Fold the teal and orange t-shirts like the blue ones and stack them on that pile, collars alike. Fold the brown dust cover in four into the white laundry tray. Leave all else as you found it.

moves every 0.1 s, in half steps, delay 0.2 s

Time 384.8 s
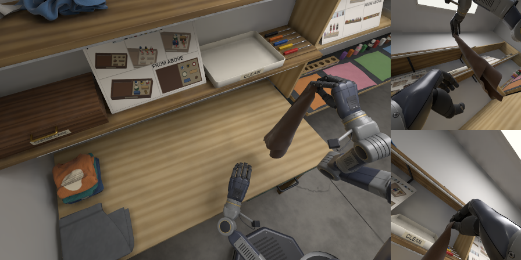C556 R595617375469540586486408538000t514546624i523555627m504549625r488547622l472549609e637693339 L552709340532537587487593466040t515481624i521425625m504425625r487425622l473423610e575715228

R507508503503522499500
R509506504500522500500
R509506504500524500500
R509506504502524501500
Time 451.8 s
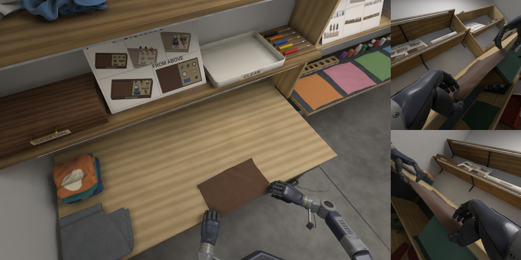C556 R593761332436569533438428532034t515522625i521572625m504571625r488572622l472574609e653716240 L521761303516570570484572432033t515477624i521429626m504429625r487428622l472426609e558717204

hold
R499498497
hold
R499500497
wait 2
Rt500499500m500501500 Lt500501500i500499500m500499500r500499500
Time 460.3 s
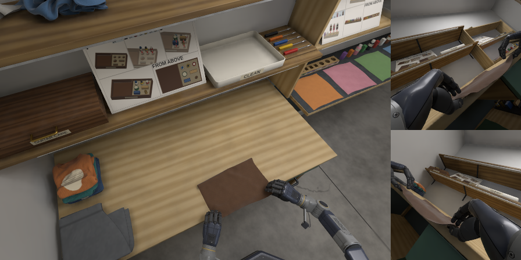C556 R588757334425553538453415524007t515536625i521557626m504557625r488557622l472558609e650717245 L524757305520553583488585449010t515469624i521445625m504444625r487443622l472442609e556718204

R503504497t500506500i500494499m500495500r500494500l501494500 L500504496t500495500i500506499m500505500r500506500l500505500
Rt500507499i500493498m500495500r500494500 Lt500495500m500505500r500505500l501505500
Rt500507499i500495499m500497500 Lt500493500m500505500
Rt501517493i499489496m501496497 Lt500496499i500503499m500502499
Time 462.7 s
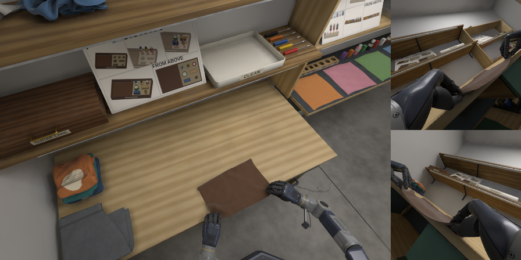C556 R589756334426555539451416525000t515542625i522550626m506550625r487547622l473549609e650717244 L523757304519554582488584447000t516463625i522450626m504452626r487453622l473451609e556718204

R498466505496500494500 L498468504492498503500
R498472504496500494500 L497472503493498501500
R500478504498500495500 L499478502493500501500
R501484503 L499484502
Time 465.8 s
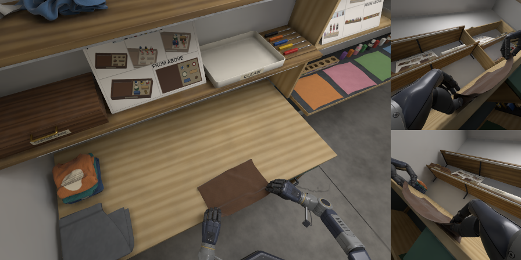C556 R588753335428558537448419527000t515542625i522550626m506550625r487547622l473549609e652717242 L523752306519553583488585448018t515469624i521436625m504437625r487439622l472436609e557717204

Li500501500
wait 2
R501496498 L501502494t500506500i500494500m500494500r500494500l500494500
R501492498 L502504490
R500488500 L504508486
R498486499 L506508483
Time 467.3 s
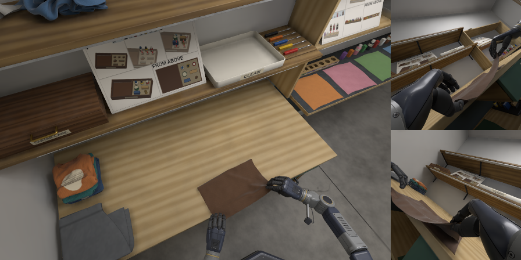C556 R586746336428560536447420527000t515542625i522550626m506550625r487547622l473549609e653717241 L528755299519553583488585448029t515475624i521431625m504431625r487431622l472429609e563717202

R495480502 L523496506
R495482502499500497500 L523494508
R495482502 L524494509
R494482504499500497500 L528492511
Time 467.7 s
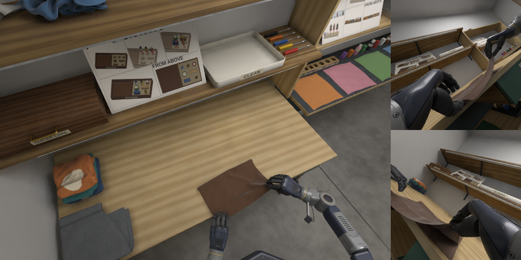C556 R585742336430562536445421528000t515542625i522550626m506550625r487547622l473549609e653717241 L532754301519553583488585448029t515475624i521431625m504431625r487431622l472429609e565716201

R494484504 L528492511
R494486504 L524492509e514496498
R495488502 L521494507
R497492501498500499500 L514494504
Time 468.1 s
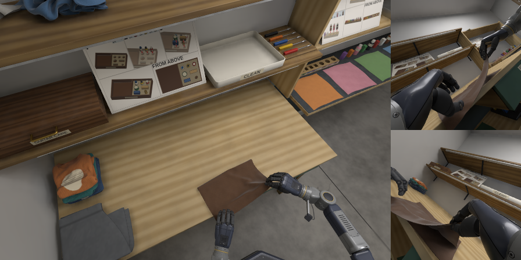C556 R584739337431563535444423529000t515542625i522550626m506550625r487547622l473549609e653717242 L537753303519553583488585448029t515475624i521431625m504431625r487431622l472429609e568716199

L508496502
hold
R501498498 L501498498
L501498498
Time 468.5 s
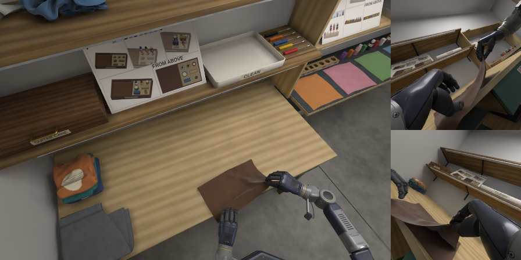C556 R583738338431564534443423529000t515542625i522550626m506550625r487547622l473549609e653717242 L540752305519553583488585448029t515475624i521431625m504431625r487431622l472429609e570715199

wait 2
L505500498t500505500i500495500m500495500r500495500l500495500
L512500499t500513500i500488500m500488500r500488500l501491500
L518498499l501491500
L523498502l500493500
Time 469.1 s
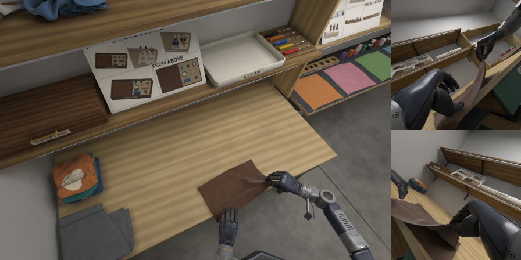C556 R583737338431564534443423529000t515542625i522550626m506550625r487547622l473549609e653717242 L541752305519553583488585448035t515478624i521428625m504428625r487428622l472426609e570715199

L527498504
L527498504
L527498504l500499500
L528500506
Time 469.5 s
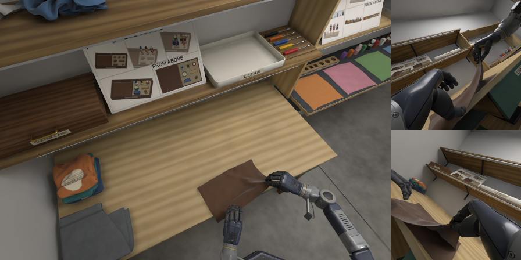C556 R583737338431564534443423529000t515542625i522550626m506550625r487547622l473549609e653717242 L546752306519553583488585448053t515488624i521419625m504419625r487419622l473417609e572715198

L526502510
L525506512
L525510512
L525512512
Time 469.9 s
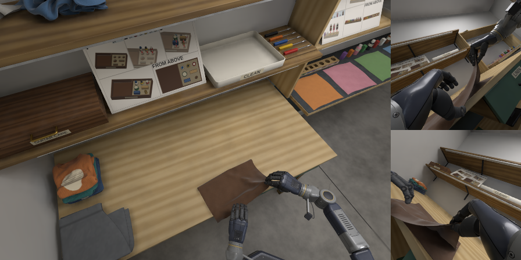C556 R583737338431564534443423529000t515542625i522550626m506550625r487547622l473549609e653717242 L552752308519553583488585448054t515488624i521419625m504419625r487419622l473416609e573714197

L524512511
L519508511
L513504515
L508500521
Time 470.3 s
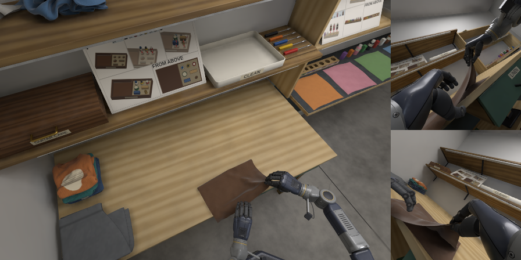C556 R583737338431564534443423529000t515542625i522550626m506550625r487547622l473549609e653717242 L557755311519553583488585448054t515488624i521419625m504419625r487419622l473416609e572714197

L503500528
L497498530
L496496523
L496490514
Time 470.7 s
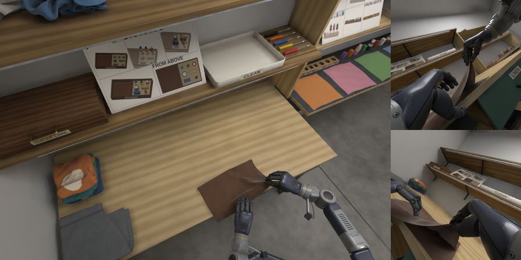C556 R583737338431564534443423529000t515542625i522550626m506550625r487547622l473549609e653717242 L559755316519553583488585448054t515488624i521419625m504419625r487419622l473416609e568716198

L493480506
L489472499
L485474495
L481478494
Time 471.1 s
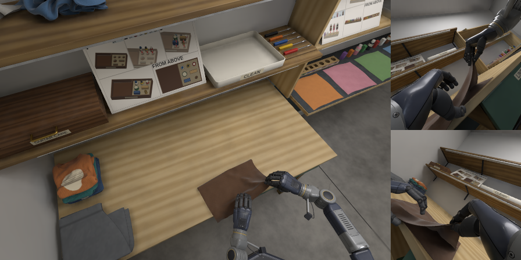C556 R583737338431564534443423529000t515542625i522550626m506550625r487547622l473549609e653717242 L557752320519553583488585448054t515488624i521419625m504419625r487419622l473416609e564716200

L476486491
L475494488
L475496487
L475498487
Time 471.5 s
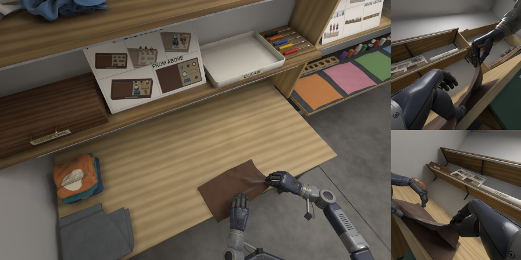C556 R583738338431564534443423529000t515542625i522550626m506550625r487547622l473549609e653717242 L553749318519553583488585448054t515488624i521419625m504419625r487419622l473416609e566716199

L475498487
L474498486
L474498486
L474500486
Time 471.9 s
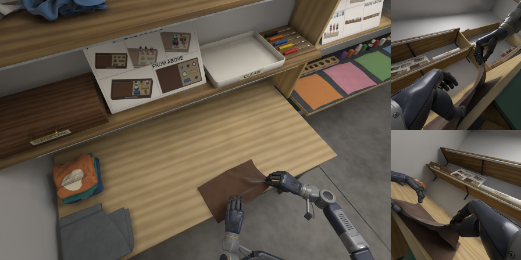C556 R583737338431564534443423529000t515542625i522550626m506550625r487547622l473549609e653717242 L548749316519553583488585448054t515488624i521419625m504419625r487419622l473416609e566716199

L473500488
L473500488
L475498487
L475500487
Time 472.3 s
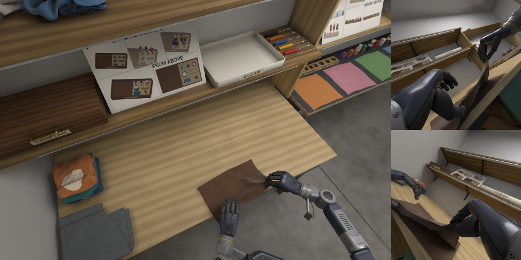C556 R583737338431564534443423529000t515542625i522550626m506550625r487547622l473549609e653717242 L542749313519553583488585448054t515488624i521419625m504419625r487419622l473416609e566716200

L475500487
L474498486
L476498485
L476500485
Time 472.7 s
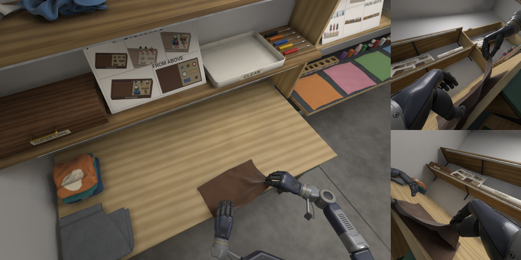C556 R583737338431564534443423529000t515542625i522550626m506550625r487547622l473549609e653717242 L535749310519553583488585449054t515488624i521419625m504419625r487419622l473416609e564716201

L477500487
L479500488
L485500489
L490498493
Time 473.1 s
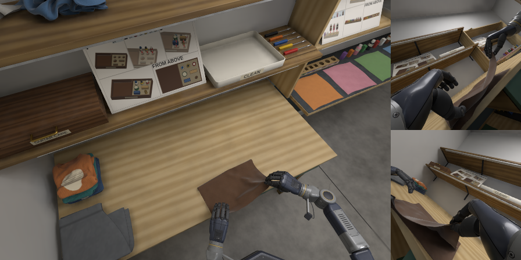C556 R583737338431564534443423529000t515542625i522550626m506550625r487547622l473549609e653717242 L530749307519553583488585449054t515488624i521419625m504419625r487419622l473416609e563717202

L495498496
hold
hold
hold
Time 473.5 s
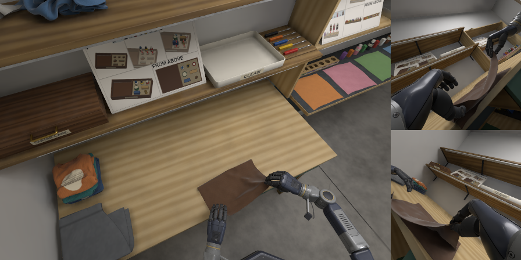C556 R583737338431564534443423529000t515542625i522550626m506550625r487547622l473549609e653717242 L528749306519553583488585448054t515488624i521419625m504419625r487419622l473416609e562717202

L500500500497498503500t500495500i500504500m500504500r500504500l500503500
L500500500492496503500t500494500i500505500m500505500r500505500l500504500
L502502501488496501500i500505500m500505500r500505500l500504500
L502502501486494502500t500496500i500504500m500505500r500505500l500504500
L502502501482492505500t500497500i500504500l500504500
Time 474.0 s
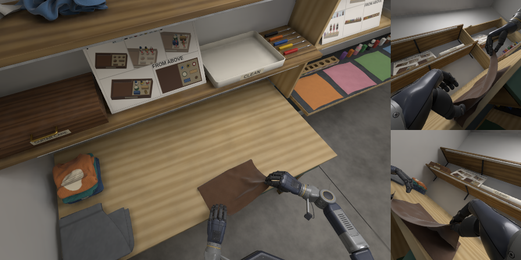C556 R583737338431564534443423529000t515542625i522550626m506550625r487547622l473549609e653717242 L528749306517557581488582445045t515484624i521423625m504423625r487423622l473419609e564717202

L500504500480492504500t500497500l500504500
L500504500479492503500t500492499i500504500m500502500r500505500l500507500
L499502502479492503500t499498500i500501500m500501500r500501500l500501500
L499502502480492504500t500492499i500505500m500503500r500505500l500505500
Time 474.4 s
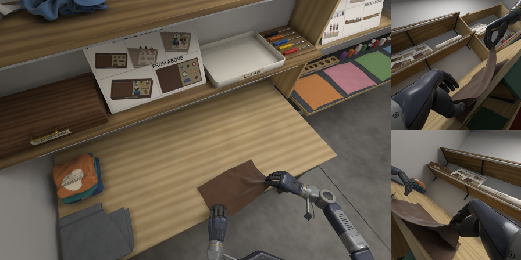C556 R583737338431564534443423529000t515542625i522550626m506550625r487547622l473549609e653717242 L528751307512568573489574433037t516480624i521428625m504427625r487427622l473424609e567716201

L499504502481492502500t500502501i500499500m500499500r500498500l500498500
L500504500481492502500i500498500
L498502499483492503500
L498500499486494502500
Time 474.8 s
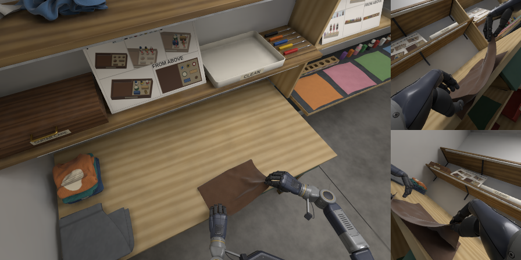C556 R583737338431564534443423529000t515542625i522550626m506550625r487547622l473549609e653717242 L527752307507577563492563423029t515474624i521431625m504429625r487430622l472428609e569715199

L500500500491496500500
L500500500
hold
hold
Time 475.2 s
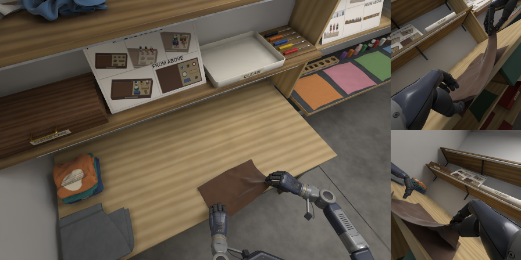C556 R583737338431564534443423529000t515542625i522550626m506550625r487547622l473549609e653717242 L527753307503584555495555416035t515478625i521428625m504427625r487427622l472425609e569715199

hold
L500500496t500495500i500504500m500504500r500505500l500504500
L501502494t500494500r500506500
L502502492t500494500i500504500m500505500r500506500l500505500
L502504492t500495500i500504500m500505500r500506500l500505500
L501502494t500495500i500504500m500505500r500506500l500505500
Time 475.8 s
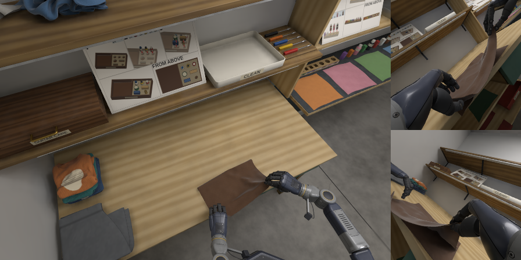C556 R583737338431564534443423529000t515542625i522550626m506550625r487547622l473549609e653717242 L527753306503584555495555416027t515473625i521431625m504431625r487432622l472429609e570715199

L499502493t500495500i500504500m500505500r500506500l500506500
L499502493t500495500i500504500m500505500r500506500l500506500
L501502494t500495500i500504500m500505500r500506500l500506500
L501504494t499495500i500505500m500505500r500506500l500506500
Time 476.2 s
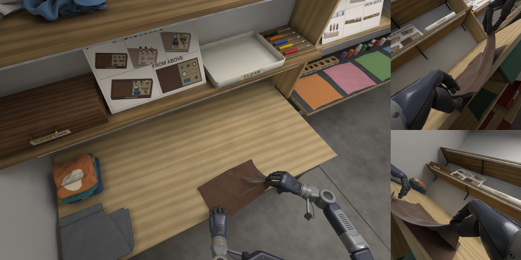C556 R583737338431564534443423529000t515542625i522550626m506550625r487547622l473549609e653717242 L527754305503584555495555416017t515468625i521436625m504436625r487439622l472435609e571715198

L499504493t499495500i500505500m500505500r500506500l500506500
L499502493t500495500i500505500m500505500r500506499l500506500
L501502494t500494500i500505500m500505500r500506499l501506500
Lt500494500i500505500m500505500r500505500l501506500
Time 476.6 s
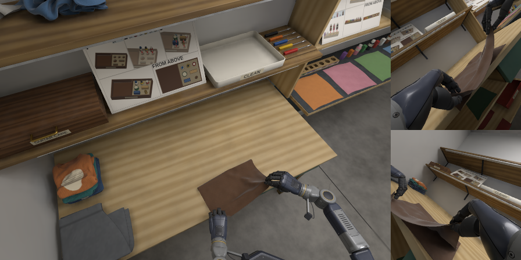C556 R583737338431564534443423529000t515542625i522550626m506550625r487547622l473549609e653717242 L526755304503584555495555416005t515462625i521441625m504443625r487446622l472443610e571715198

L502500496t500494500i500506500m500505500
Lt500493499i500507499m500506499
Lt500497499i500509498m500507499
Lt501479493i499511496m500506497
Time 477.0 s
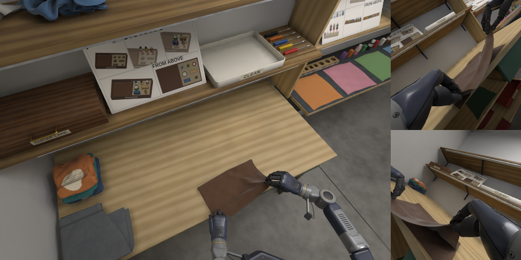C556 R583737338431564534443423529000t515542625i522550626m506550625r487547622l473549609e653717242 L527755303503584555495555416000t515460626i521445627m504447627r487453622l473450610e572715198

Lt503464484i498518492m500509494
Lt505453476i497522489m501512492
hold
hold
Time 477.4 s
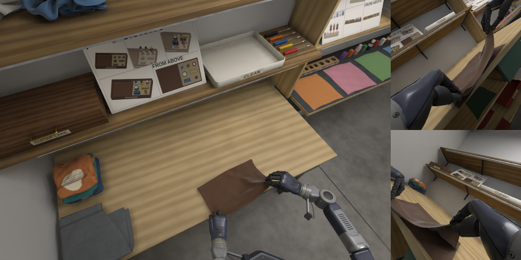C556 R583737338431564534443423529000t515542625i522550626m506550625r487547622l473549609e653717242 L527755303503584555495555416000t513459626i519449626m503449626r487453622l473451610e572715198

hold
Lt509460478
Li497518491
hold
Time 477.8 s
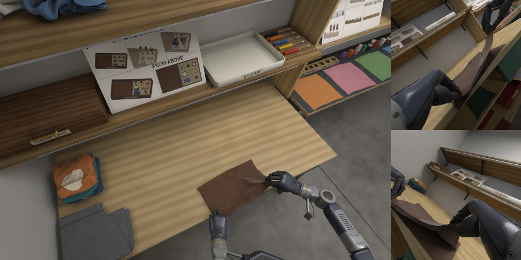C556 R583737338431564534443423529000t515542625i522550626m506550625r487547622l473549609e653717242 L527755303503584555495555416000t511454624i522452625m502446627r487453622l473451610e572715198

hold
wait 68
R504498502499502497500 L498490499
R506494505499502493500 L497478501500498500500
R506490511498502490500 L496468505
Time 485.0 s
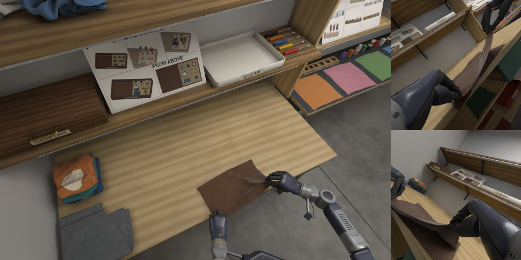C556 R583738338431564534443423529000t515542625i522550626m506550625r487547622l473549609e653717242 L527755303503584555495555416000t511453624i522452625m502445627r487453622l473451610e572715198

R505486518496504489500 L494460508500498500500
R504478526494504489500 L491456511
R499470530494502489500 L490452513498498499500
R493466534494502489500 L488452517498496499500
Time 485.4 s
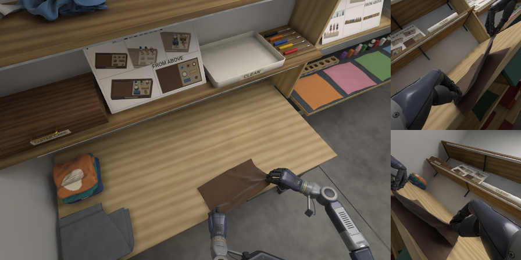C556 R584736341437570534439428533000t515542625i522550626m506550625r487547622l473549609e652717243 L525748305502584554496554416000t511453624i522452625m502445627r487453622l473451610e571715198

R490466537494504489500 L485452519500496500500
R488466536495504491500 L483454523499496502500
R484466535497502492500 L480456524497494501500
R482466534497502492500 L479458526t509462479
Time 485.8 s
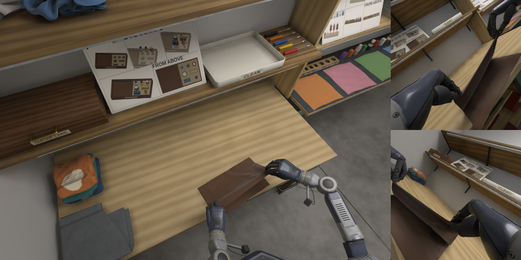C556 R582729349444576532434435537000t515543625i522550626m506550626r487547622l473549609e647718251 L522737309501584554498554416000t511453624i522452625m502445627r487453622l473451610e566716199

R480468535497502492500 L479458528497496501500
R480472535496502494500 L478460529497496501500
R479474537496502494500 L477462531497496501500
R479478537497500492500e463486547 L474466532497496501500i497519490
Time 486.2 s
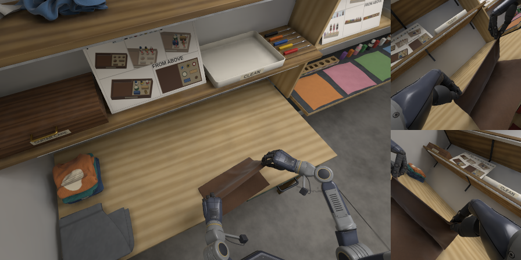C556 R578722357448580530431440540000t515543625i522551626m506550626r487547622l473549609e641717260 L518728316499586552501552414000t511453624i522451625m502445627r487453622l473451610e557717203

R479482537497500492500 L473468534497494501500e437496526
R476486538497502492500 L473472534
R476488538496502494500 L471476535497494501500
R477490540496502494500 L472480538497494501500
